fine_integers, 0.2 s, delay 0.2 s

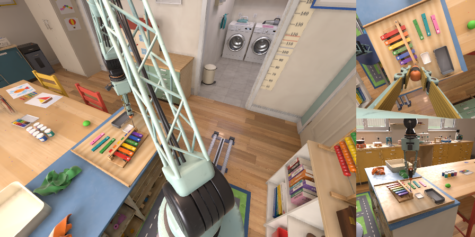R 656 -381 1013, 0 0 -100, 86 -51 0, 32. Camera 17 136 1648, 32 -65 -69, -90 -44 0
65555,-38086,101255,-27275,-15587,-18,3214

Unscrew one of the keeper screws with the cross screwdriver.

65619,-38260,101225,-30797,-6170,-17,37
